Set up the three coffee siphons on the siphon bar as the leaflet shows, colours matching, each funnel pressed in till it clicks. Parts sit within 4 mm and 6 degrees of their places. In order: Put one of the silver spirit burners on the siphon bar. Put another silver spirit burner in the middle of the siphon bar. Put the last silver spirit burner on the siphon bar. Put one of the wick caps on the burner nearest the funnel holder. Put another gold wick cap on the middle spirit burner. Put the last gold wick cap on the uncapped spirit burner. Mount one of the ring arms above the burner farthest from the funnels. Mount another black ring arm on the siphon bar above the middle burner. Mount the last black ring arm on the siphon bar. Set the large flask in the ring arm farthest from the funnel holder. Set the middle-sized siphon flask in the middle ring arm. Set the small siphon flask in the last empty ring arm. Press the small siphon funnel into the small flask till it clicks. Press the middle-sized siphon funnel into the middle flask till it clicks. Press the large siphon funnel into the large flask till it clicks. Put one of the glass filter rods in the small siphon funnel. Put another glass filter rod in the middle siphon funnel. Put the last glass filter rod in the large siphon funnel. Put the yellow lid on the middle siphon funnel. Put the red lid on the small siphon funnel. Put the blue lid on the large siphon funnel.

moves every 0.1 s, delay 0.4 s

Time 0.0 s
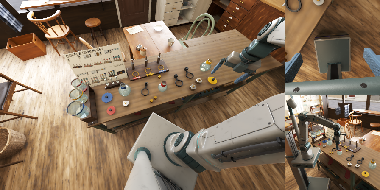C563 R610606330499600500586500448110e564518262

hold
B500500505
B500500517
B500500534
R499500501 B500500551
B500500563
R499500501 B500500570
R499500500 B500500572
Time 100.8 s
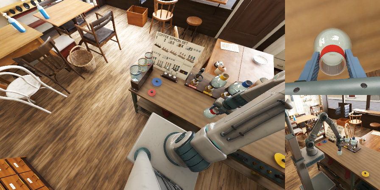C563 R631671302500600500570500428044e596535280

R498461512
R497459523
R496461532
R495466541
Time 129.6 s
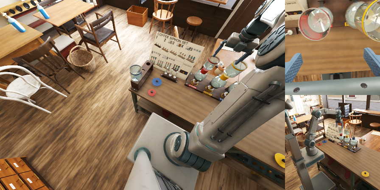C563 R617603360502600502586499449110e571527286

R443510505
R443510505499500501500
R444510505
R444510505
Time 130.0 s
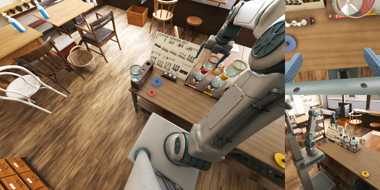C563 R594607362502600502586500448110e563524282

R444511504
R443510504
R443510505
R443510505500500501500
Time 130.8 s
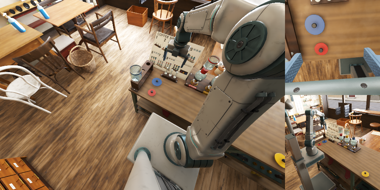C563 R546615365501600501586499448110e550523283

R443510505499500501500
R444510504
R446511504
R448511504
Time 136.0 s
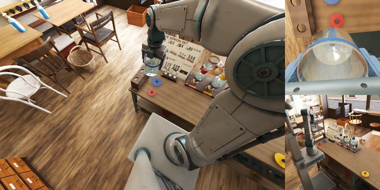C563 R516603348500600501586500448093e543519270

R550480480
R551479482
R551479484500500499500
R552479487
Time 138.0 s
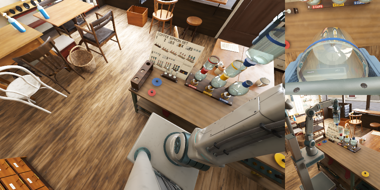C563 R626559333500600502586501449093e565520272

R547515523
R540529520
R532539516
R521543512
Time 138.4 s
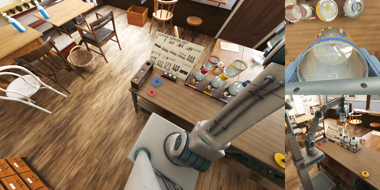C563 R645556340500600501586500449093e578529286

R512543507
R505536503
R501525501
R500512500500500499500
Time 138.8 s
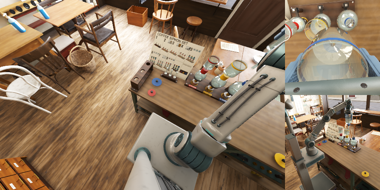C563 R660569347500600501586501449093e597545296

hold
hold
hold
hold
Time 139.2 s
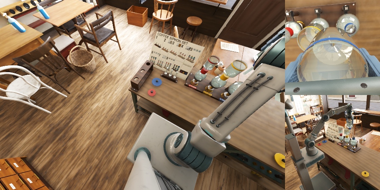C563 R663583349501600502586500448093e594544297

hold
R507502495
R516505490
R523508485501500500500
R526510483
R525513483
R523517486
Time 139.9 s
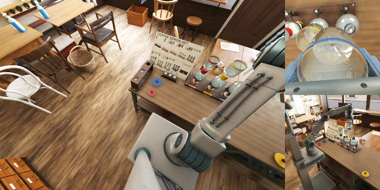C563 R664583348501600502586500449093e594543297

R515523492
R506528496
R501531499
R500532500e493500506
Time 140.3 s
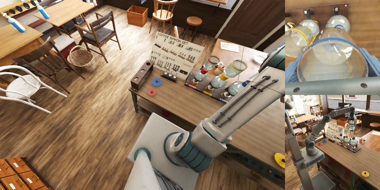C563 R675589341501600502586500449093e601547294

R500530500
R500526501
R500519500
R500515500
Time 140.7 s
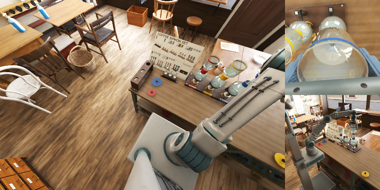C563 R678599339501600503586500449093e601547295

R500512500
R500510501
R500506500
hold
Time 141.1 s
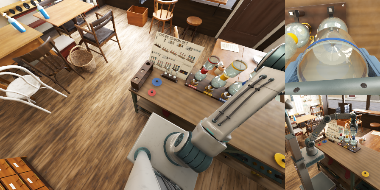C563 R678611340501600502586500448093e599548297

hold
R500503500
R500507500
R500510500
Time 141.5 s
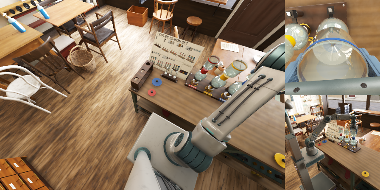C563 R678615340501600503586500448093e600548297

R501513501
R501514501
hold
R501509501
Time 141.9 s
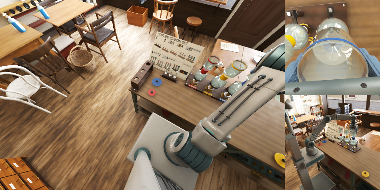C563 R678615340502600503586500448093e600548298

R501504501
R501501501
R500499500
R500499500
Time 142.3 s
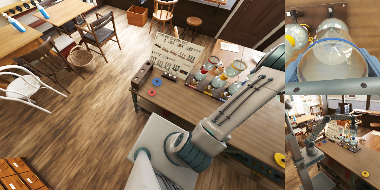C563 R678615340502600503586500448093e600548298

hold
hold
R500499500500500500515
hold
hold
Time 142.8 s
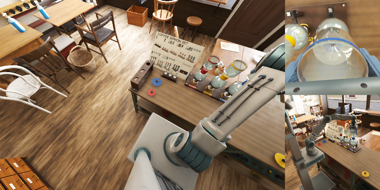C563 R678615340501600503586500448093e600548297

hold
R500495500
R500486500
R500475499
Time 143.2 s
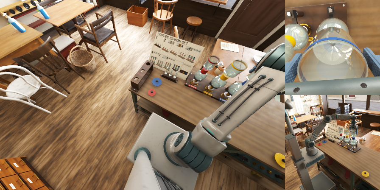C563 R678615340501600503586500448108e600548297

R499466499
R495461502
R487460506500499500500
R474468512500497500500
R460480518500494500500
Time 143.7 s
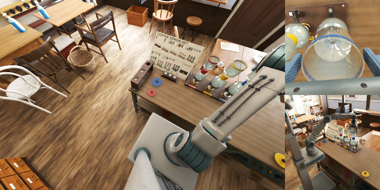C563 R678608340501600503586500448108e600547296

R451494523500492500460
R448505525500490500460
R449511524499489500460e466485503
R449513524499489501460e468489503
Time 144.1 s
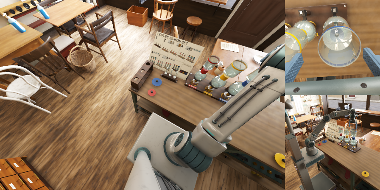C563 R670593343501600503587500451108e594542295

R449513524499488501464
R449513524500488500500
R449513524500488500500
R448513524499487500500
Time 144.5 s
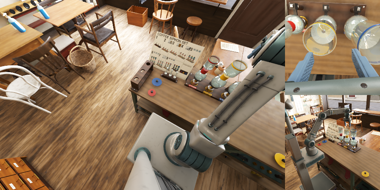C563 R649595353501600502593500464052e579536296

R449513524499487500500
R449514524500487501500
R449514524500488501500
R449513524500488500500
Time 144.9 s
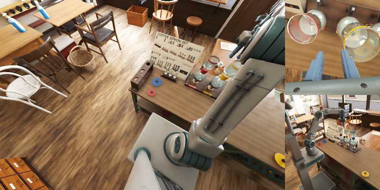C563 R630600362501600502598500479030e572533296

R448515524499488500500
R449517524499488500500
R452521523500490500500e482509514
R454526522500491500500e481510515
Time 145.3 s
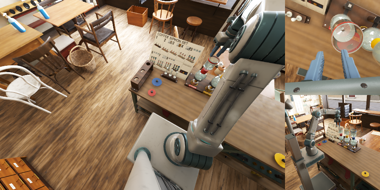C563 R609606372500600501600500497030e564532297

R457532520500492500500
R462538518500493500500
R468545515500495501500
R474550512
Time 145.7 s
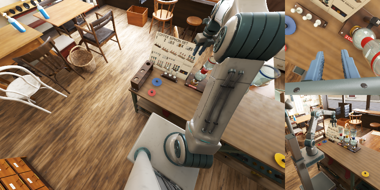C563 R588613382500600500599500514030e557534302

R482552509
R488551505
R494543503
R497533502
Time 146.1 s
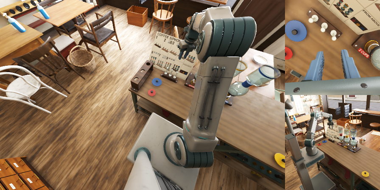C563 R570631390500600500597500524030e551543312

R499520500
R500509500
hold
hold
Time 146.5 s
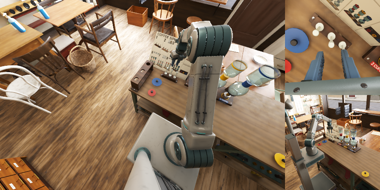C563 R566651392500600500597500524030e550550318

hold
R500509499
R499519498
R499524498
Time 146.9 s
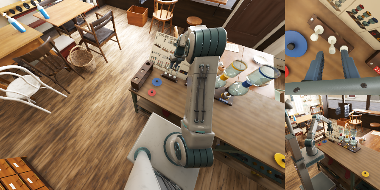C563 R565655392500600500597500524030e550551319

R500520499
R500512499
R500504500
hold
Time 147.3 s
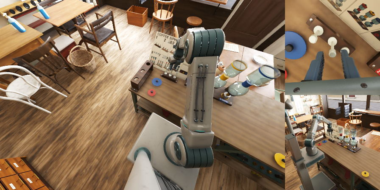C563 R565660392500600500597500524030e550552320

R500499500500499500470
hold
hold
hold
